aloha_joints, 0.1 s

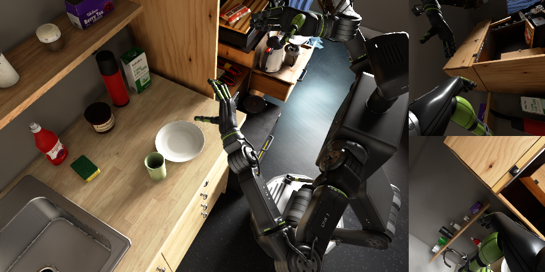R joints 125 19 -64 114 -130 81 -19, 383 100 510, 41 91 -4, 91 -41 5, 96, tips 15 -12 123, 21 106 124, 4 106 125, -13 107 122, -28 104 102. L joints 34 89 -19 126 -37 0 80, 486 259 310, 98 -13 -16, 2 82 -57, 96, tips 15 12 123, 21 -106 124, 4 -106 125, -13 -107 122, -28 -104 102. Torso joints 378. Camera 194 767 990, 28 -48 -83, -86 -50 0
[0.592, 1.558, -0.324, 2.206, -0.648, 0.006, 1.398, 1.00, 0.015, 0.012, 0.123, 0.021, -0.106, 0.124, 0.004, -0.106, 0.125, -0.013, -0.107, 0.122, -0.028, -0.104, 0.102, 2.183, 0.331, -1.125, 1.985, -2.276, 1.415, -0.325, 1.00, 0.015, -0.012, 0.123, 0.021, 0.106, 0.124, 0.004, 0.106, 0.125, -0.013, 0.107, 0.122, -0.028, 0.104, 0.102, 0.378]

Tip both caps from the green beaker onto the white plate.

[0.488, 1.565, -0.316, 2.213, -0.493, -0.241, 1.736, 1.00, 0.015, 0.012, 0.123, 0.021, -0.106, 0.124, 0.004, -0.106, 0.125, -0.013, -0.107, 0.122, -0.028, -0.104, 0.102, 2.183, 0.331, -1.125, 1.986, -2.276, 1.415, -0.325, 1.00, 0.015, -0.012, 0.123, 0.021, 0.106, 0.124, 0.004, 0.106, 0.125, -0.013, 0.107, 0.122, -0.028, 0.104, 0.102, 0.378]
